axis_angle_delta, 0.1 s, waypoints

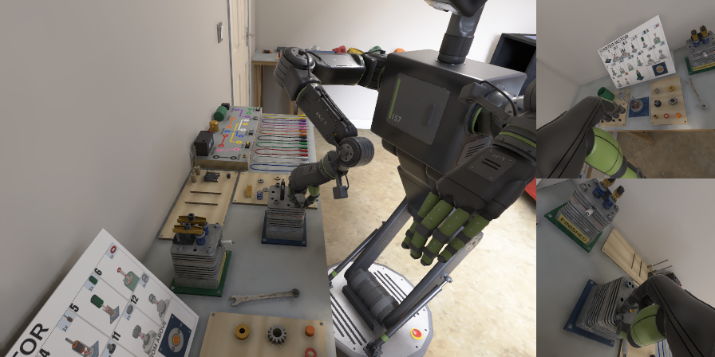R 407 -18 132, -15 -21 -97, 78 -63 2, 4, tips 15 34 124, 17 62 126, 7 45 64, -10 42 57, -22 41 51. L 405 345 339, 0 0 -100, -100 0 0, 96, tips 15 12 123, 21 -106 124, 4 -106 125, -13 -107 122, -28 -104 102. Base. Camera 780 530 652, -36 -74 -56, -90 43 2

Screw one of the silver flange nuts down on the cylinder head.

right position: 0.0 0.0 0.0; rotation: 0.00 0.00 1.00 10.4; gripper: 0.7; thumb: 0.0 -0.3 0.0; index: 0.0 0.2 0.0; middle: 0.0 0.0 0.0; ring: 0.1 -0.1 0.0; little: 0.1 0.0 0.1
left position: 0.0 0.0 0.0; rotation: 0.65 -0.68 -0.33 0.1
base: 0.1 0.0 0.0
